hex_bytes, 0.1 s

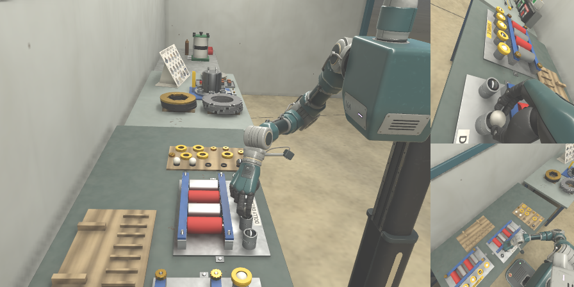R 130 616 860, 0 100 0, -37 0 -93, 22, tips 15 27 124, 24 64 126, 6 65 125, -10 42 56, -22 42 51. Base. Camera 693, 2 42 91, 100 -5 0

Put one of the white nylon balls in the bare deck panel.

7FE801820800800800EBB800800800800800800800800800800800800800800800800800800
